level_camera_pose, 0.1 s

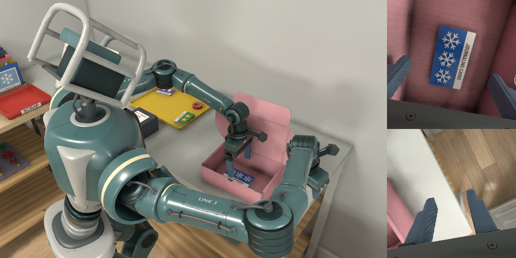R 327 741 683, 28 94 18, 56 -1 -83, 40. L 146 809 871, 8 99 -7, -60 0 -80, 104. Base. Camera 882, -1 60 80, 100 2 0
R582685421528594518556499417040 L536702468508599493440500420104 B500500500

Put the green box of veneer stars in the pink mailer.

L532694471508599492442499419104
